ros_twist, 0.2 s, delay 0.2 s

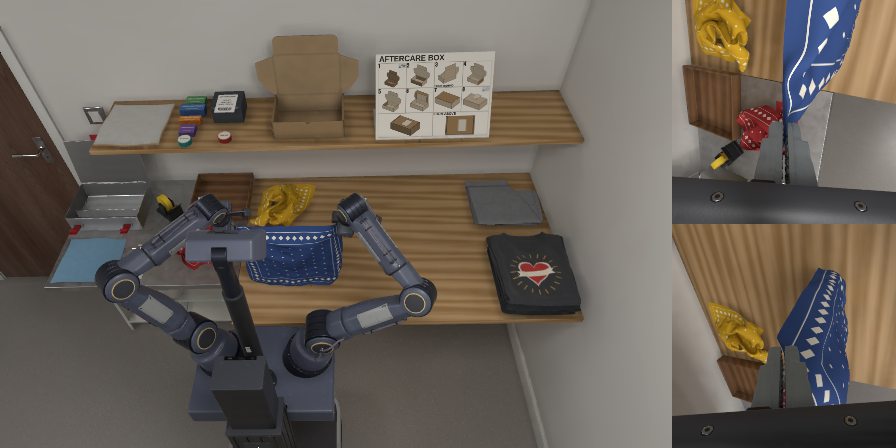R 359 -269 1230, 48 14 -87, -88 9 -47, 2. L 361 102 1231, 48 -1 -88, -88 1 -48, 2. Base. Camera -703 -291 2449, 66 3 -75, 1 -100 -3

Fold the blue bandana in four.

right_twist: {linear: {x: 0.063, y: -0.005, z: -0.065}, angular: {x: -0.01, y: 0.02, z: 0.00}}
right_gripper: {position: 0.003}
left_twist: {linear: {x: 0.064, y: 0.002, z: -0.063}, angular: {x: 0.00, y: 0.00, z: 0.00}}
left_gripper: {position: 0.001}
cmd_vel: {linear: {x: 0.000, y: 0.000}, angular: {z: 0.00}}
